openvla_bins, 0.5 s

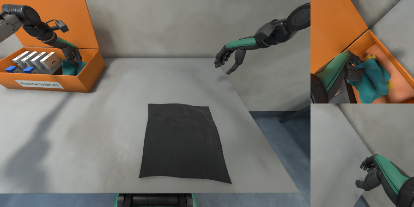R 293 -153 443, 1 61 79, -43 -71 55, 42, tips 15 18 124, 21 75 125, 4 75 125, -13 75 121, -28 78 109. L -401 -193 530, -3 77 64, -7 63 -77, 0, tips 15 -48 120, 20 -61 125, 3 -56 125, -13 -53 122, -28 -55 110. Base. Head 0 38. Camera 367, 0 -60 -80

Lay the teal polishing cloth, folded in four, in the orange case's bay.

128 128 128 128 128 128 112 128 128 128 128 128 128 128 128 128 128 128 128 128 128 128 128 126 135 125 129 128 0 128 128 128 128 128 128 128 128 128 128 128 128 128 128 128 128 128 128 128 128
